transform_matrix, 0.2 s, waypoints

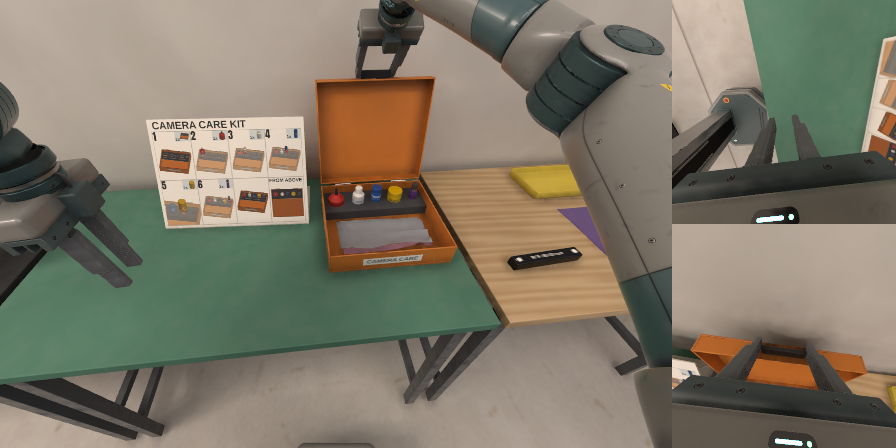R 924 -103 364, 67 7 -74, 10 -99 0, 81. L 399 340 209, 1 -8 -100, 99 11 0, 30. Base. Head 0 44. Camera 138 1 561, 72 0 -69, 0 -100 0
right matrix: 0.740 0.103 0.665 0.924 0.078 -0.995 0.067 -0.103 0.668 0.003 -0.744 0.364; gripper: 0.081
left matrix: -0.107 0.994 0.009 0.399 0.991 0.107 -0.083 0.340 -0.083 0.000 -0.997 0.209; gripper: 0.030
base: 0.000 0.000 0.000
head: -0.001 0.760

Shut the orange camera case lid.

right matrix: 0.742 0.101 0.663 0.923 0.079 -0.995 0.063 -0.100 0.666 0.005 -0.746 0.364; gripper: 0.077
left matrix: -0.107 0.994 0.010 0.399 0.991 0.107 -0.081 0.340 -0.082 0.001 -0.997 0.209
base: 0.000 0.000 0.001
head: -0.003 0.758
